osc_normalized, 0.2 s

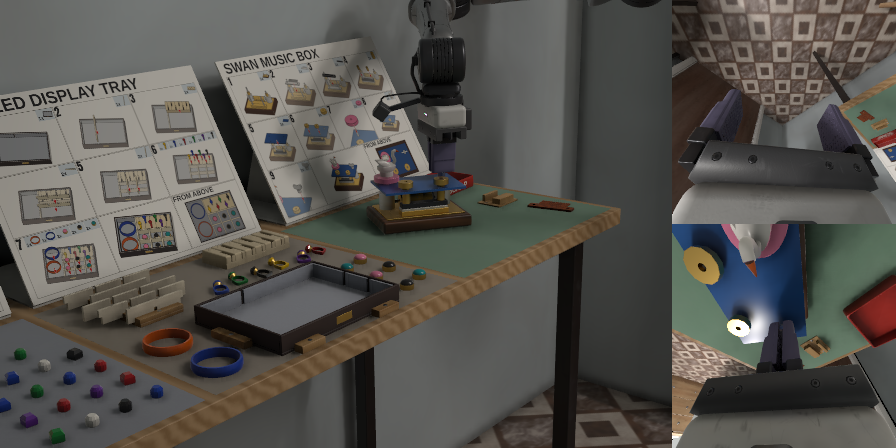R 391 -601 92, 0 0 -100, -93 -37 0, 3. L 497 -48 232, 0 0 -100, 0 -100 0, 94. Base. Camera 1999 -544 479, -95 -14 -29, -14 99 -3

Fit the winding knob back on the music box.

[0.002, 0.000, -0.035, 0.000, 0.000, 0.000, 1.00, 0.000, 0.000, 0.000, 0.000, 0.000, 0.000, -1.00, 0.000, 0.000, 0.000]
